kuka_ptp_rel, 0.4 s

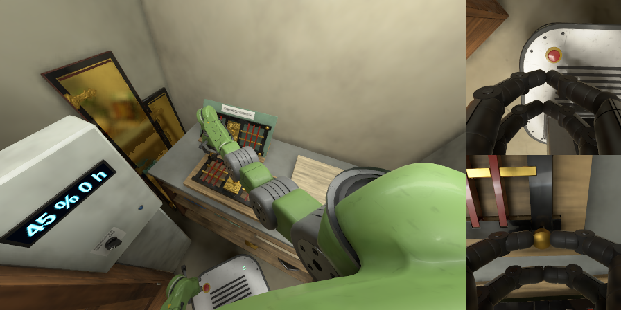R joints -5 48 15 31 141 116 105, 677 -143 822, 0 0 -100, 75 66 0, 12, tips 19 -15 131, 18 13 130, -18 6 127, -18 -7 127. L joints -28 -29 -8 94 19 -68 136, 159 157 492, 0 0 -100, 0 -100 0, 0, tips 18 9 146, 18 -4 146, -18 -6 146, -18 7 146. Torso joints 655. Base. Head -22 50. Camera 104 -29 1497, 59 -24 -77, -38 -92 0

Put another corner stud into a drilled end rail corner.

R: PTP_REL {A1 0.01, A2 1.21, A3 -1.53, A4 -0.72, A5 0.82, A6 -1.52, A7 0.81}
R: GRIP(0.0)
L: PTP_REL {A1 0.05, A2 0.01, A3 0.00, A4 -0.01, A5 0.01, A6 -0.01, A7 -0.05}
